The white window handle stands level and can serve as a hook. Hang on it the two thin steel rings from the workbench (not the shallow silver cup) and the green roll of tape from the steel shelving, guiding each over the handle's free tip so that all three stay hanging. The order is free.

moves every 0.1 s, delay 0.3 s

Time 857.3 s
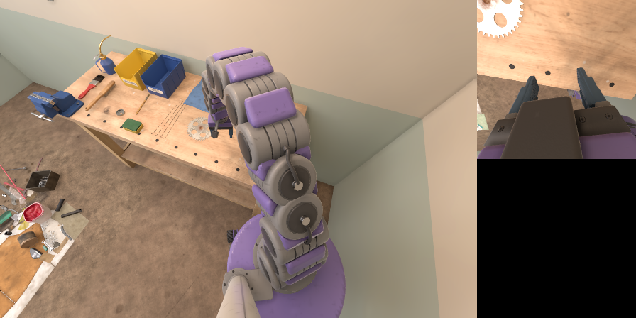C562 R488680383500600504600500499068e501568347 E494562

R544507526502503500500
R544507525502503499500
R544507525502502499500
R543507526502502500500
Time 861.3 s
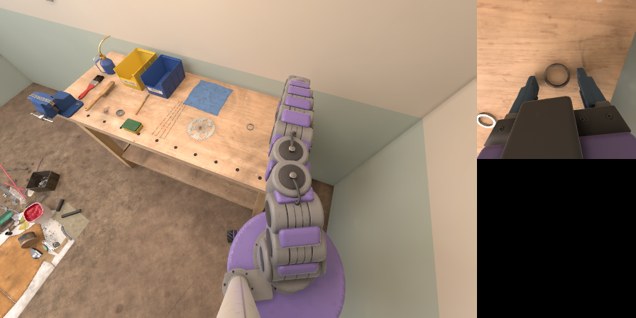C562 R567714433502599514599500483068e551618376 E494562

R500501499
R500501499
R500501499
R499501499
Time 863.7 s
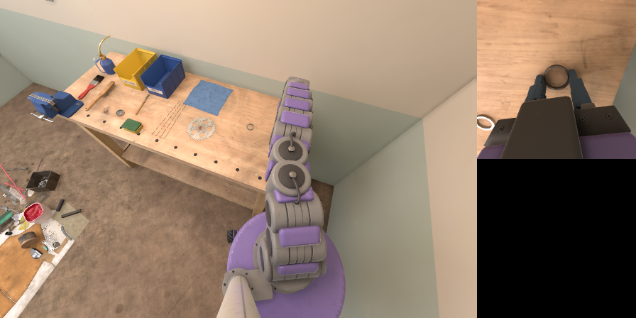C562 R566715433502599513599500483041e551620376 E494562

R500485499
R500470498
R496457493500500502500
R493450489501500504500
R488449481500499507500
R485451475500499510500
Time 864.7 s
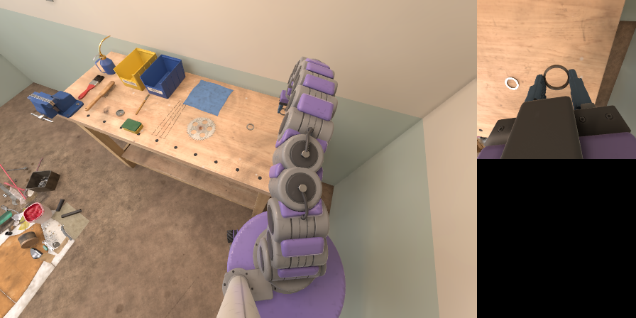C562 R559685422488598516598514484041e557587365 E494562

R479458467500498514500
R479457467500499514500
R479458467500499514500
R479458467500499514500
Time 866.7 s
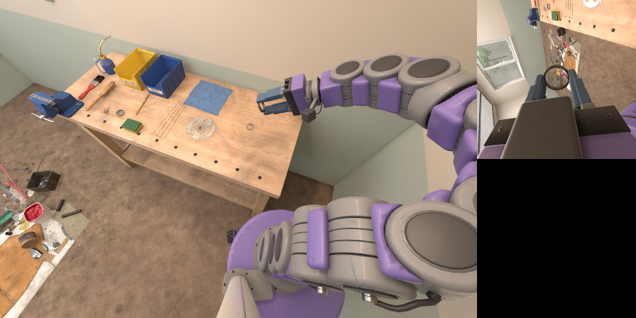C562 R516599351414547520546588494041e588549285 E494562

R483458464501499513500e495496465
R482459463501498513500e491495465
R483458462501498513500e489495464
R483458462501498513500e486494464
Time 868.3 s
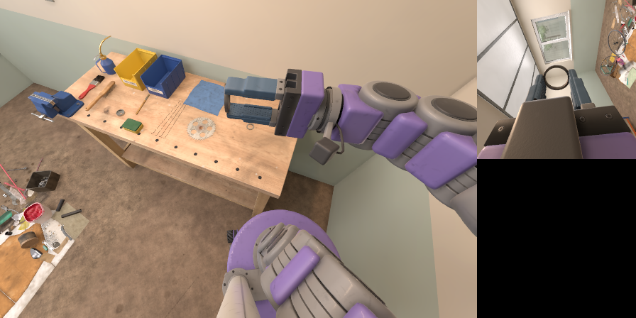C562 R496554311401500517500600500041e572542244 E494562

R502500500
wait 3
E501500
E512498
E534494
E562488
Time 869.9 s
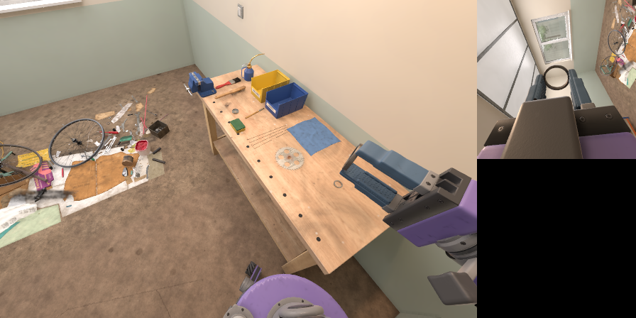C554 R549557291441500581500600500041e557544191 E538553

E635475
E612479
E584484
E553490
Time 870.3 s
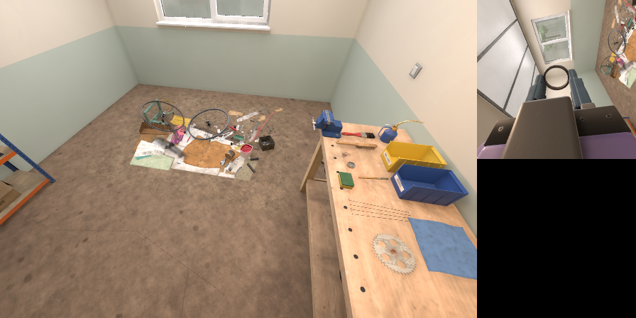C546 R574559240514500599500600500041e510546162 E582545

hold
hold
hold
hold
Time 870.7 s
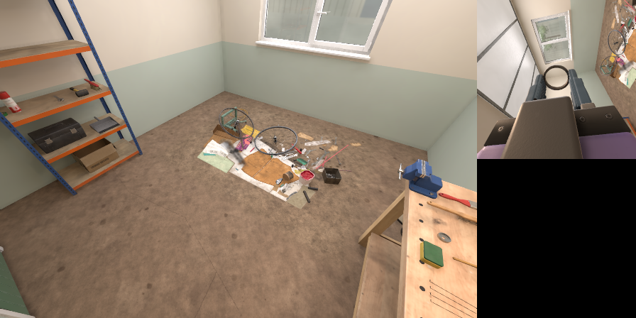C542 R573560218542500591500600500041e489547162 E599542

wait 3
E491501
E472502
E444504
E414505
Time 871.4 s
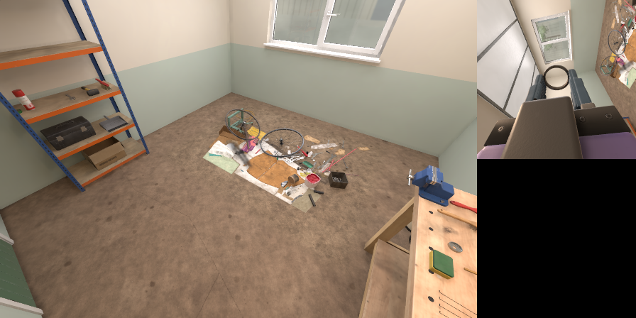C542 R572560217543500590500600500041e488547162 E600542

E385507
E363508
E347510
E338510
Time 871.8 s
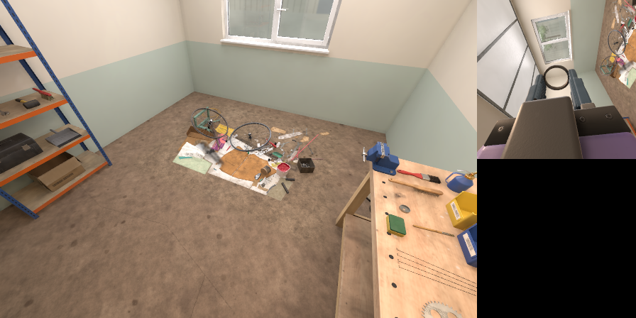C543 R574559241512500599500600500041e511547162 E582543

E337511
E345510
E360509
E381507
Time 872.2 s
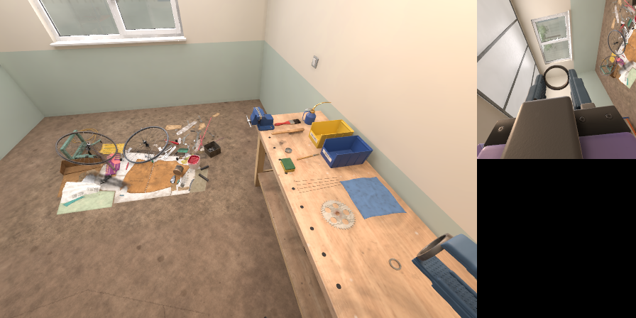C546 R553559285447500585500600500041e553546185 E543546

E409506
E442504
hold
hold
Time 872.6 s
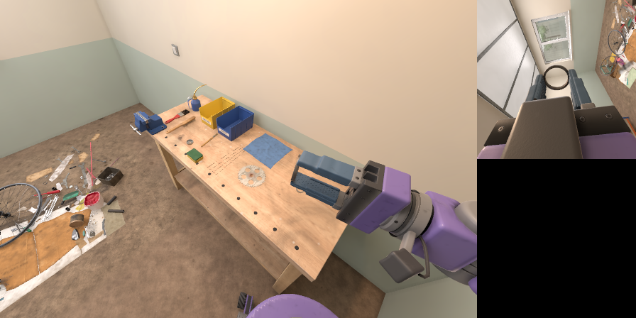C548 R521558305413500549500600500041e570546217 E514547

hold
hold
hold
hold
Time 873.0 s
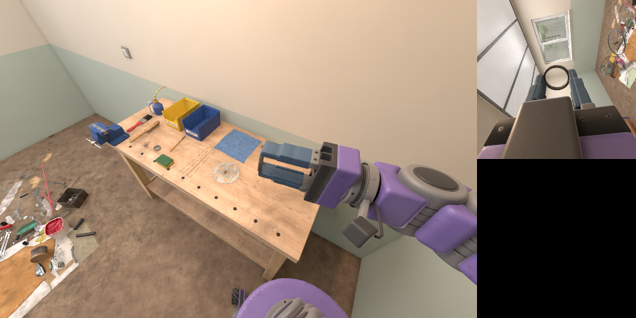C548 R510558307406500535500600500041e572545228 E505548

hold
B500501501
B499504502
B498509504
B498514507
B497519509
B496523512
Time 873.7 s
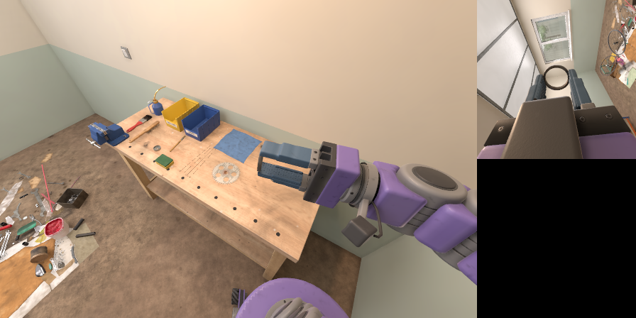C548 R510558307406500535500600500041e571545228 E505548

B496527514
B495531516
B494535518
B493538520
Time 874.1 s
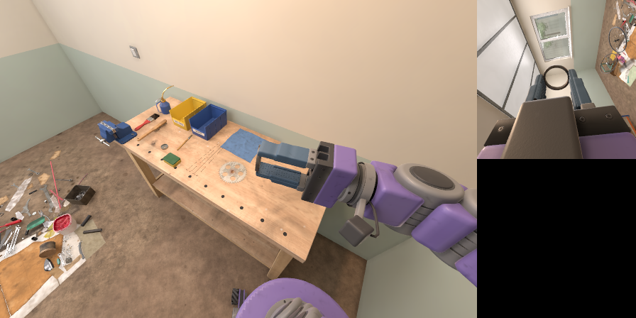C548 R509558307406500535500600500041e569546228 E505548

B493542521
B492546523
B491550526
B490553528
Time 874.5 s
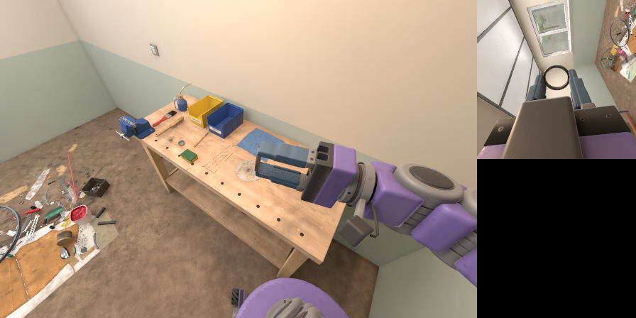C548 R509558307406500535500600500041e568545228 E505548

B490556529
B489559530
B489562532
B488564533
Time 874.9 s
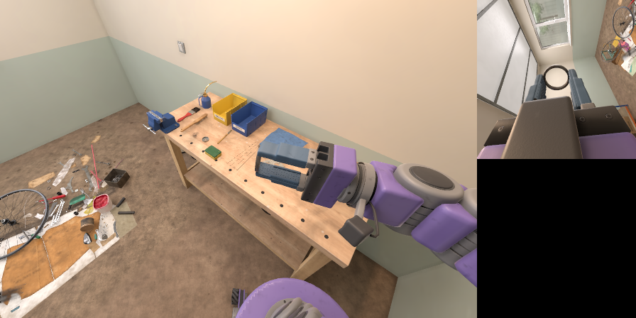C548 R509558307406500535500600500041e567546228 E505548

B488567534
B487569535
B487570536
B486572537
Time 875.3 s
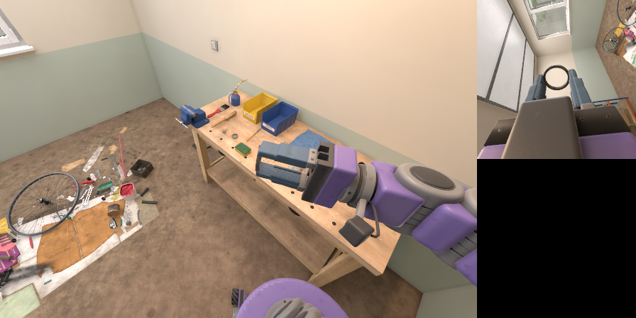C548 R509558307406500535500600500041e567545228 E505548

B486573537
B486574538
B486574538
B486574538
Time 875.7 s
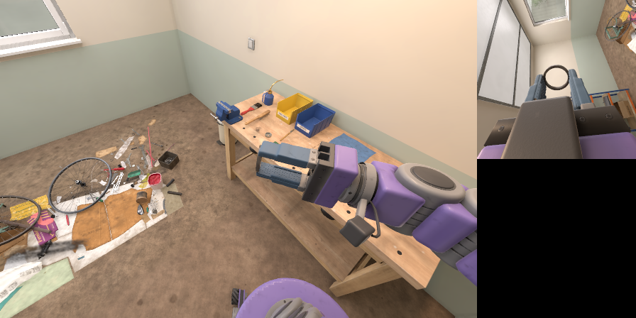C548 R509558307406500535500600500041e567545228 E505548

B486574538
B486573538
B486573538
B486572537
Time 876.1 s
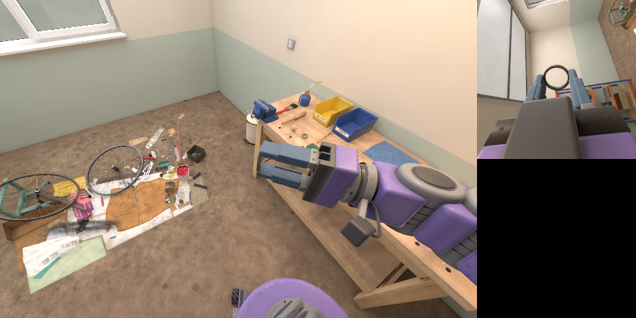C548 R510558307406500535500600500041e571545227 E505548

B486573537
B487571536
B487569535
B487567534
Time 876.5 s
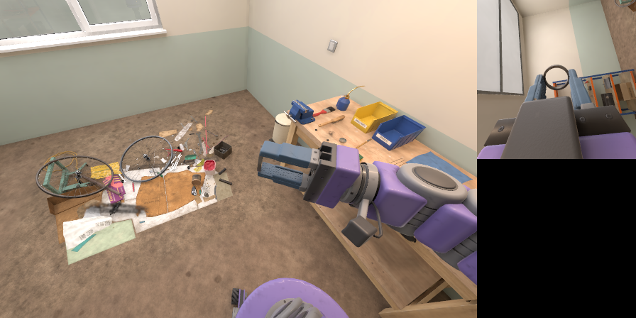C548 R510558307406500535500600500041e568545228 E505548

B488564533
B489562532
B489559531
B489558530
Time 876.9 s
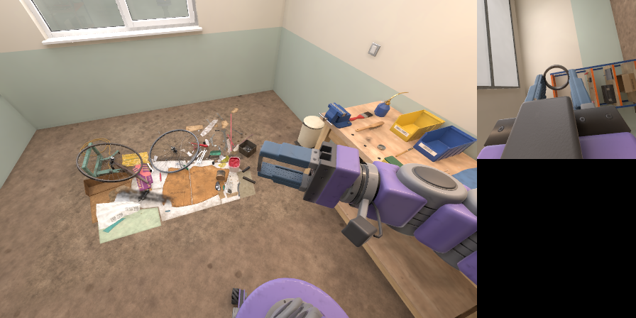C548 R510558307406500535500600500041e569545228 E505548

B490554528
B491551526
B491548524
B492545523
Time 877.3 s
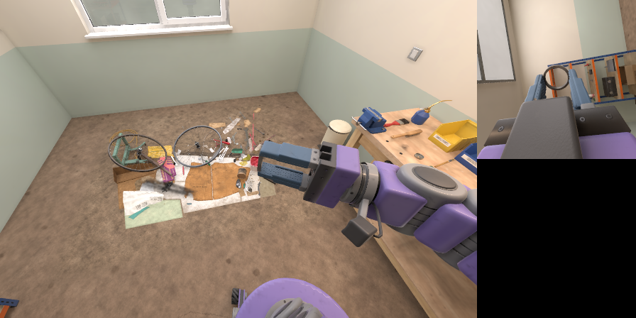C548 R510558307406500535500600500041e570545228 E505548

B493540521
B494536519
B495532516
B495528514
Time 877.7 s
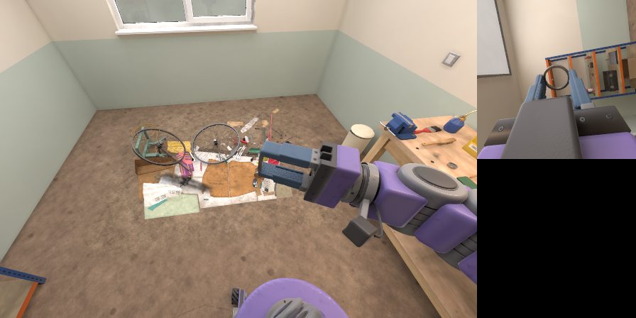C548 R510558307406500535501600500041e571545228 E505548

B496524512
B497520510
B497516508
B498511506
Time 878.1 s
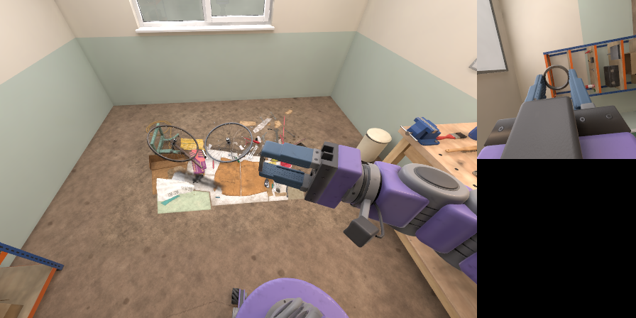C548 R511558307406500535500600500041e573545227 E505548

B499506503
B500503502
B502503502
B505506503
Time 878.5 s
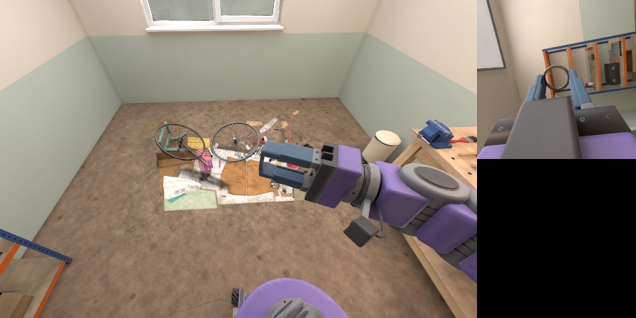C548 R511558307406500535501600500041e574545228 E505548

B508510504
B511515507
B514519509
B517523511
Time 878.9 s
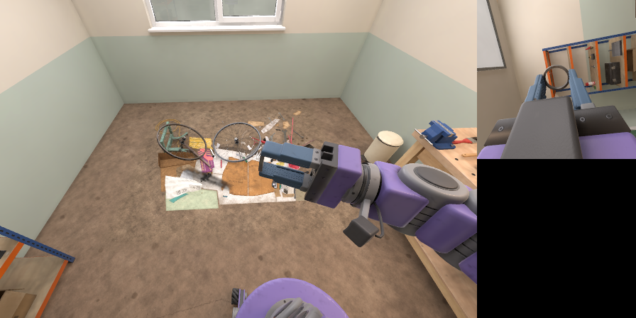C548 R510558307406500535500600500041e572545228 E505548

B520526512
B522529514
B525533516
B527536517
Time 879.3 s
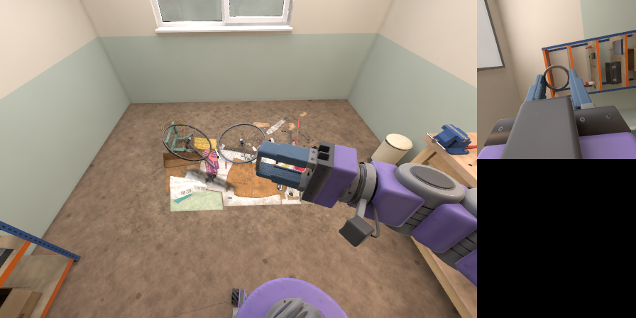C548 R509558307406500535500600500041e569546229 E505548

B530540519
B532543521
B534546522
B535548522
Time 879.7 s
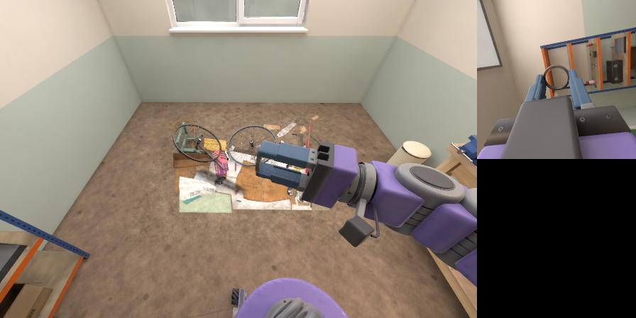C548 R509558307406500535500600500041e568546230 E505548

B537551524
B539553525
B540554526
B542556527
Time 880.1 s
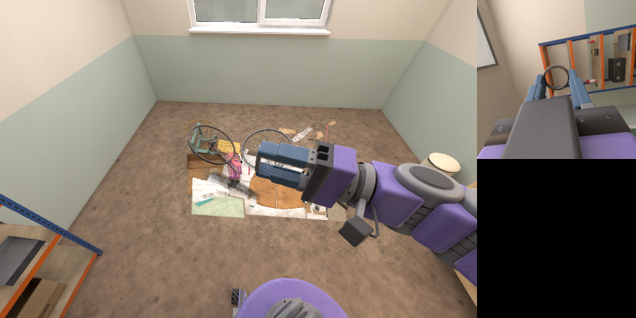C548 R509558307406500535500600500041e568546231 E505548

B542558527
B543559527
B543560528
B544561529
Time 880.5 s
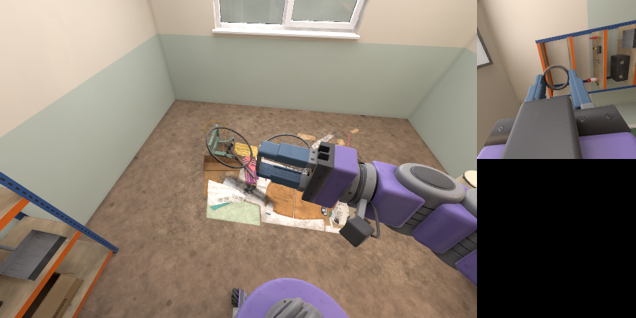C548 R509558307406500535500600500041e571545228 E505548

B544560529
B545561529
B544561528
B543559528
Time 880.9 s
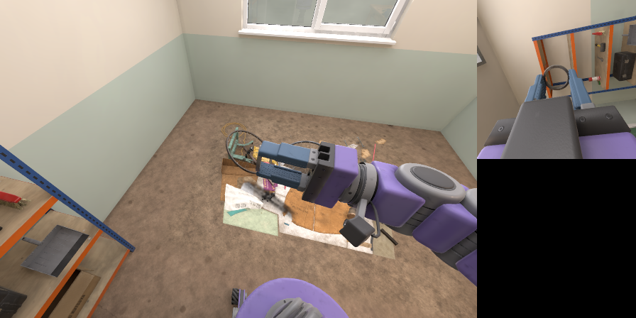C548 R509558307406500535500600500041e571545227 E505548

B543559528
B542557527
B541556527
B540554526
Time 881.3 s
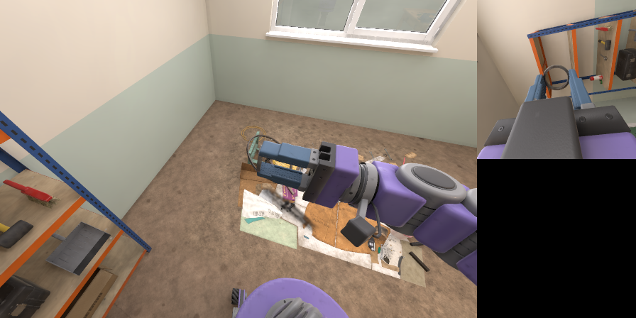C548 R510558307406500535500600500041e569545231 E505548

B538552524
B537551524
B536549523
B533545521
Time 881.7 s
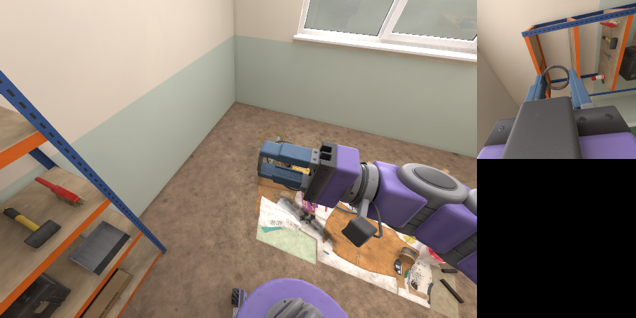C548 R510558307406500535500600500041e570545230 E505548

B531543520
B529539519
B527536517
B524532515
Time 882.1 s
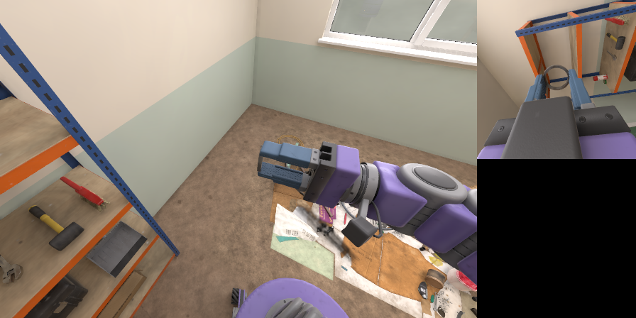C548 R510558307406500535500600500041e571545229 E505548

B522529514
B519526513
B516522510
B514518508
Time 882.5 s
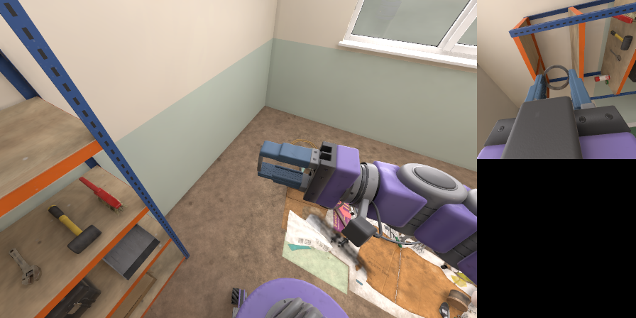C548 R510558307406500535501600500041e572545229 E505548

B510513507
B507509505
B504505503
hold
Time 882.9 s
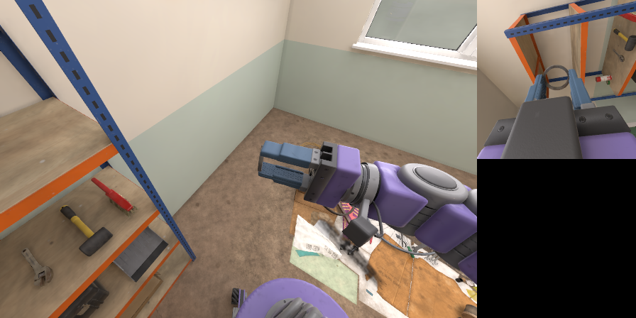C548 R511558307406501535501600500041e573545228 E505548

hold
hold
hold
hold
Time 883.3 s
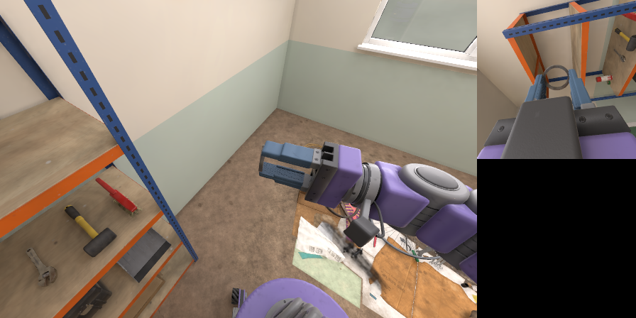C548 R511558307406500535500600500041e574545227 E505548

hold
hold
hold
B502500500
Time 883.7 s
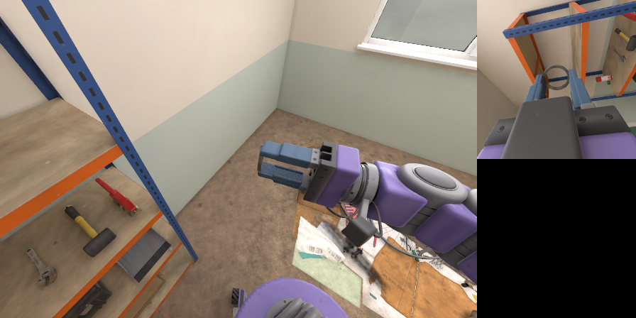C548 R510558307406500535500600500041e572545228 E505548

B505501500
B510502500
B515503500
B520504500
B525505500
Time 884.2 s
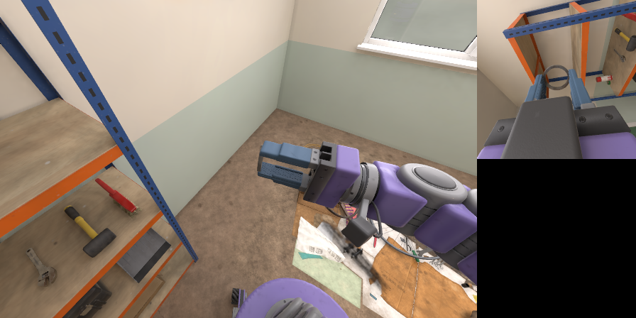C548 R510558307406500535500600500041e572545229 E505548

B529506500
B533507500
B538508500
B542509499
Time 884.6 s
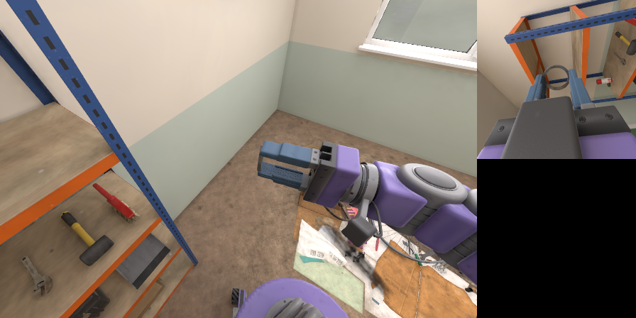C548 R510558307406500535500600500041e572545230 E505548

B546509499
B550510500
B553511500
B556512500
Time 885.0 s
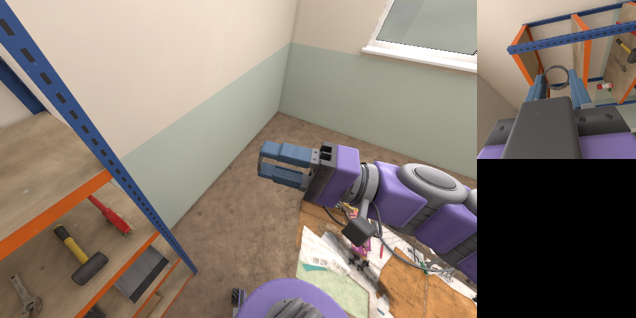C548 R510558307406500535500600500041e572545231 E505548

B560512500
B562513500
B565513499
B567514499
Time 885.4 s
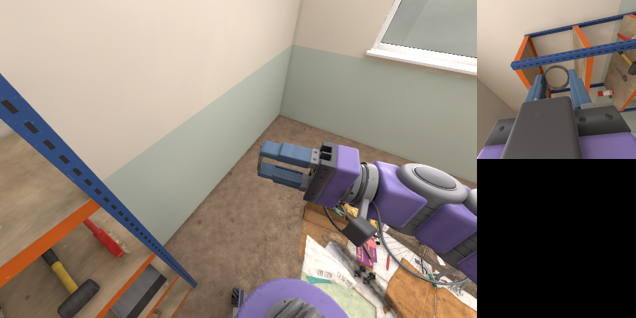C548 R510558307406500535500600500041e572545228 E505548

B568514500
B570515500
B573515500
B573515500
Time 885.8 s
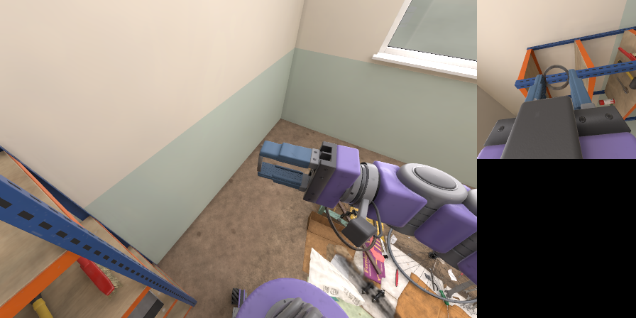C548 R510558307406500535500600500041e571545231 E505548

B573515499
B573515499
B574515500
B573515500
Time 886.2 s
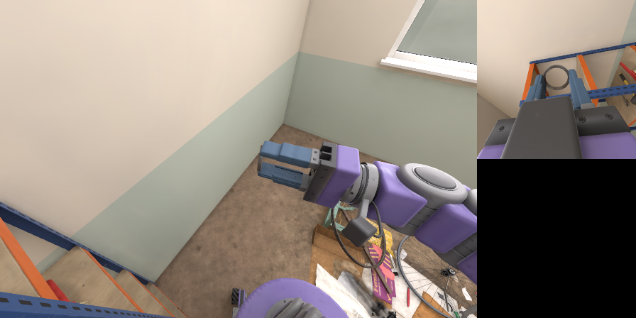C548 R510558307406500535500600500041e572545231 E505548

B573515499
B571515499
B571515500
B568514500
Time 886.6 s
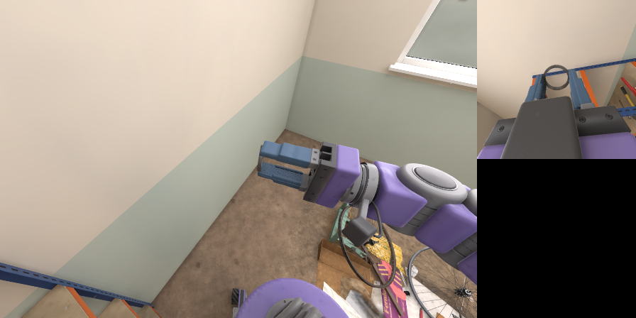C548 R510558307406500535500600500041e572545231 E505548

B568514500
B564513500
B562512500
B560512499
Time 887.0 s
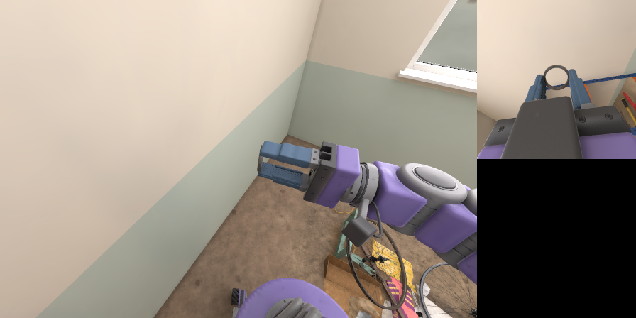C548 R510558307406500535500600500041e572545231 E505548

B556512499
B553511500
B549510500
B546510500
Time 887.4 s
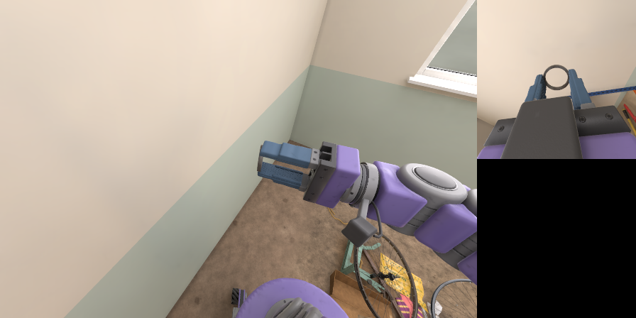C548 R510558307406500535500600500041e572545227 E505548

B543509500
B538508500
B533507500
B528506500
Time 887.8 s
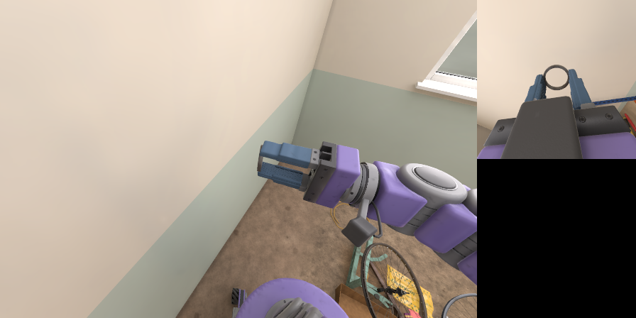C548 R510558307406500535500600500041e572545230 E505548

B524505500
B520504499
B516503499
B510502500
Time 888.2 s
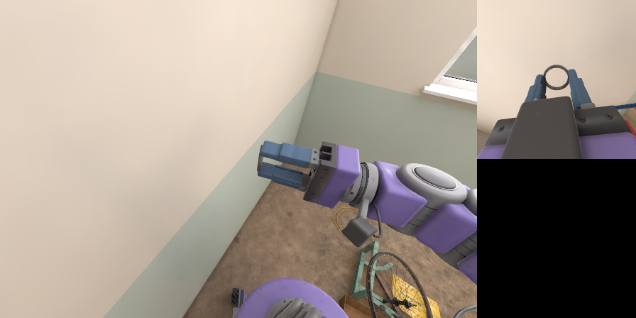C548 R510558307406500535500600500041e572545228 E505548

B505501500
B502500500
B503499500
B506498499
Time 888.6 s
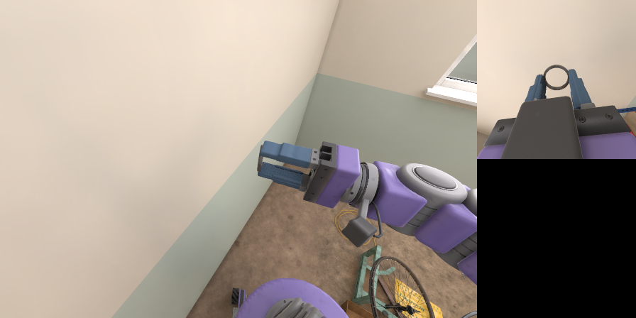C548 R510558307406500535500600500041e573545227 E505548

B510497498
B513496498
B516495497
B519494496
